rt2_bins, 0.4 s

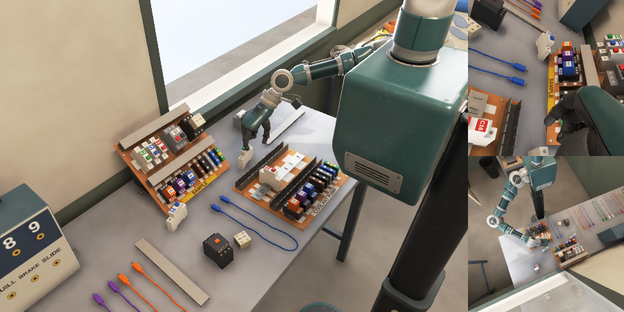R 481 -145 126, -1 1 -100, 30 95 1, 34, tips 15 13 124, 15 80 125, 6 43 75, -10 40 66, -22 39 60. Base. Camera -97 597 883, 51 -56 -65, -75 -66 -3

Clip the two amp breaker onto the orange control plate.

0 166 115 117 125 126 210 166 128 128 128 128 128 128 128 128 128 128 128 128 128 128 128 128 128 128
